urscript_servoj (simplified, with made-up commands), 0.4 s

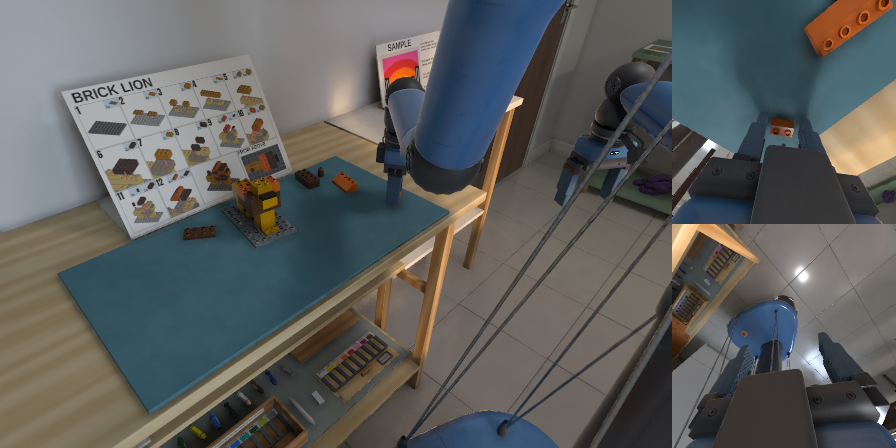R joints 12 -30 132 0 -102 0, 246 -251 92, 0 0 -100, -21 -98 0, 94. L joints -23 15 78 0 -92 75, 490 42 29, 0 0 -100, 79 -61 0, 45. Torso joints 806. Camera -216 516 539, 74 -34 -58, -41 -91 2
right: servoj([0.2067, -0.5221, 2.2970, -0.0045, -1.7746, -0.0004])
right: rq_move(0)
left: servoj([-0.4001, 0.2542, 1.3534, 0.0008, -1.6083, 1.3098])
left: rq_move(132)
set_torso([0.806])

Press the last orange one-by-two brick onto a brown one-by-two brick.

left: servoj([-0.4001, 0.2549, 1.3539, 0.0008, -1.6099, 1.3098])
left: rq_move(255)
